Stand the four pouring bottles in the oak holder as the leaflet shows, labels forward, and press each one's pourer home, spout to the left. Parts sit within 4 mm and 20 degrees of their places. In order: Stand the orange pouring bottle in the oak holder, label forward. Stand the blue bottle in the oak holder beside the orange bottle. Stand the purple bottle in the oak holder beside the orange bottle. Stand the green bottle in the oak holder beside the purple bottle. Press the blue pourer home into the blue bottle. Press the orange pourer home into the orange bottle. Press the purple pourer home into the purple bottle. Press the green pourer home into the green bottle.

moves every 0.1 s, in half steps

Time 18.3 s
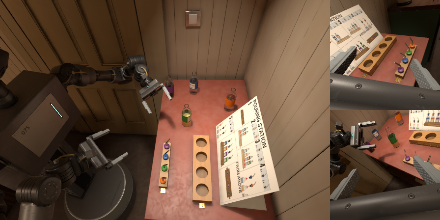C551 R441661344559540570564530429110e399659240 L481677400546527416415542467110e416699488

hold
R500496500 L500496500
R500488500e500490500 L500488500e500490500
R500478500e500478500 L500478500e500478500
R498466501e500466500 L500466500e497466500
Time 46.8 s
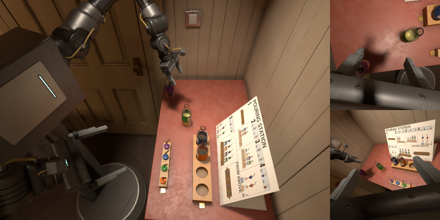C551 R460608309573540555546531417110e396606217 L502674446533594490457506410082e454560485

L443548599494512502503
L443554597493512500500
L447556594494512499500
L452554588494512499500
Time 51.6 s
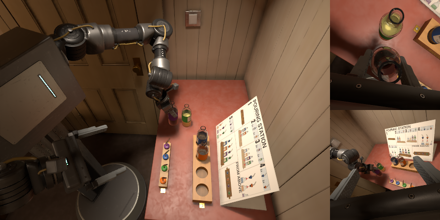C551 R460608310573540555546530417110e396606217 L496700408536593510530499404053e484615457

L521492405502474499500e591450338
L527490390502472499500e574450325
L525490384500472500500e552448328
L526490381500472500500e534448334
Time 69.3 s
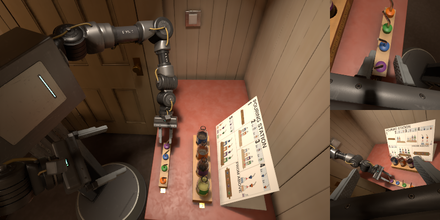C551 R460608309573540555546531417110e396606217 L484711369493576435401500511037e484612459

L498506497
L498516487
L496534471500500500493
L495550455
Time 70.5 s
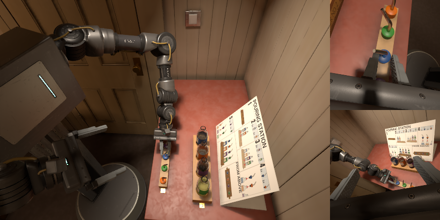C551 R460608309573540555546531417110e396606217 L482723359492575435401500511024e487623447

hold
hold
hold
hold
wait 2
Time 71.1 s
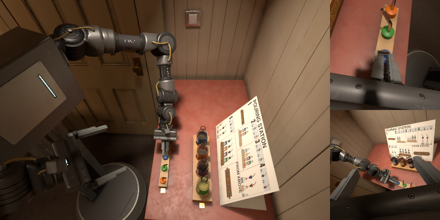C551 R460608309573540555546531417110e396606217 L482723359493576435401500511007e487623447

L500486500
L500472500
L500460500
L501454502498498501500
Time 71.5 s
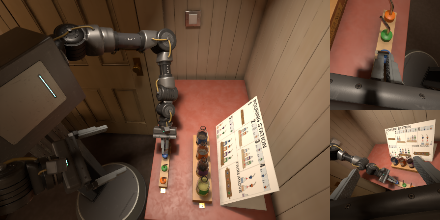C551 R460608309573540555546531417110e396606217 L483717359493576435401500511007e487620448

L514442502498490501500
L529438506500478500500e498460528
L546442509500468500500
L555452512500462500500
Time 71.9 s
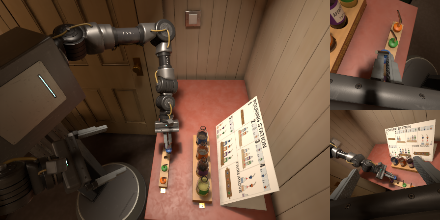C551 R460608309573540555546531417110e396606217 L489706361503575434400500495007e487613454

L558458516500458500500
L560458519500458500500
L557460521500458500500
L557458521500458500500
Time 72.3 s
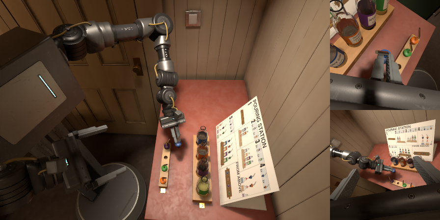C551 R460608309573540555546531417110e396606217 L500698364521575438406499467007e485609459

L555456522500456500500
L555456522500456500500
L555456525502458499500
L553456523502458499500
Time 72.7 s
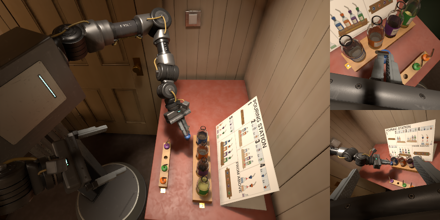C551 R460608309573540555546531417110e396606217 L511689369538576447419500441007e484605462

L552456525500458500500
L552456525500458500500e510472493
L552454525500458500500
L551456523502458499500
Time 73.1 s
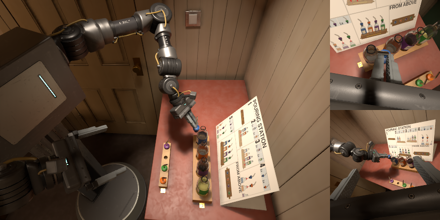C551 R460608309573540555546531417110e396606217 L522680374552575460439499421007e485600462

L547464521500460500500
L542476517500464500500
L526500513501476502500
L511518505
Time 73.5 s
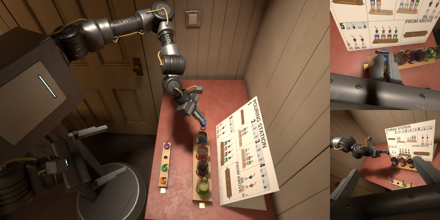C551 R460608309573540555546531417110e396606217 L528677377559576471457499410007e488597457

L501520502502498499500
hold
hold
hold
hold
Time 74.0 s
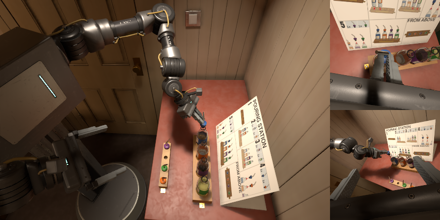C551 R460608309573540555546531417110e396606217 L528679377559576472457500410007e488599456

L500502497
L501506494
L501510494
L500510497
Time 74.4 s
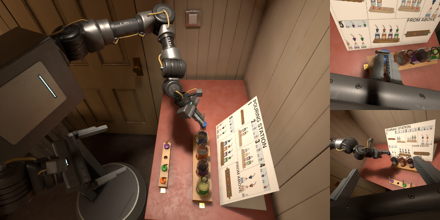C551 R460608309573540555546531417110e396606217 L529680377559576472457500410007e489599456

L500512500
L498512501498498501500
L498512501
L500510500500500500500
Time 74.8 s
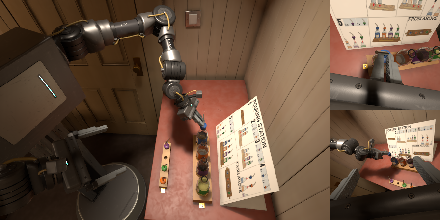C551 R460608309573540555546531417110e396606217 L529683377559576472458499409007e489601455

L500510500
hold
hold
hold
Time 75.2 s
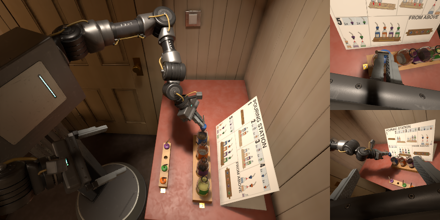C551 R460608309573540555546531417110e396606217 L529684376559576472457500410007e489601455

L498506501
L500514500
L500520500
L500520500
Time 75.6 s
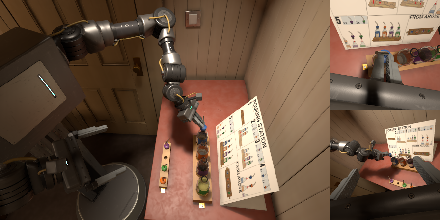C551 R460608309573540555546531417110e396606217 L529686376560575472457500410007e489603455

L498526501
L500534503
L501540502
L502546503
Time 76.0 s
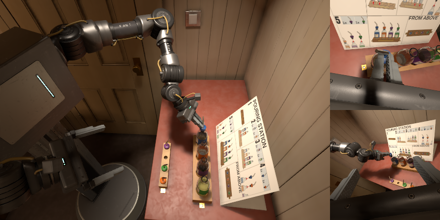C551 R459608309573540555547530417110e396606217 L528686376561573471458499409007e488604456

Le507508485
L501544504
L502532503
L502518503
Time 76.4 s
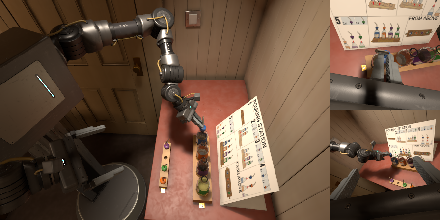C551 R459608309573540555546530417110e396606217 L528686376562573471458499409007e488603455

L502506503
L502494503
L500492503
hold
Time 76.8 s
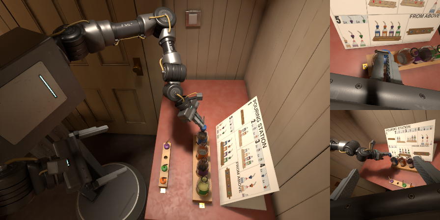C551 R461608309573540555546531417110e396606217 L529686376559576472457499410007e489602455

L497492500
hold
L500496500
L501502502
